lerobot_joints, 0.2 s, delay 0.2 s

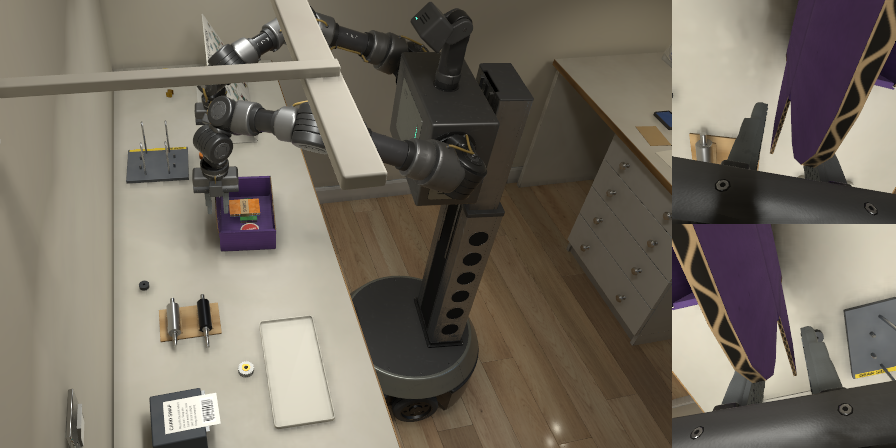R joints 114 1 -131 58 -67 42 -124, 655 -139 190, 0 0 -100, 100 1 0, 31. L joints 114 2 -133 59 -66 42 -124, 657 151 190, 0 0 -100, -100 0 0, 30. Torso joints 705. Base. Camera 611 1418 1341, -15 -71 -69, -99 14 7
{"right_j1.pos": 113.8, "right_j2.pos": 1.0, "right_j3.pos": -131.5, "right_j4.pos": 57.8, "right_j5.pos": -67.0, "right_j6.pos": 41.7, "right_j7.pos": -123.9, "right_grip.pos": 28, "left_j1.pos": 114.2, "left_j2.pos": 2.1, "left_j3.pos": -132.5, "left_j4.pos": 58.7, "left_j5.pos": -65.9, "left_j6.pos": 41.8, "left_j7.pos": -123.7, "left_grip.pos": 27, "t1.pos": 705.1, "forward.pos": 0.0, "left.pos": 0.0, "turn_left.pos": 0.0}

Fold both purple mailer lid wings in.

{"right_j1.pos": 113.9, "right_j2.pos": 1.3, "right_j3.pos": -131.1, "right_j4.pos": 58.4, "right_j5.pos": -67.0, "right_j6.pos": 41.2, "right_j7.pos": -123.4, "right_grip.pos": 0, "left_j1.pos": 114.5, "left_j2.pos": 2.6, "left_j3.pos": -131.9, "left_j4.pos": 59.7, "left_j5.pos": -65.8, "left_j6.pos": 41.0, "left_j7.pos": -123.1, "left_grip.pos": 1, "t1.pos": 705.0, "forward.pos": 0.0, "left.pos": 0.0, "turn_left.pos": 0.0}
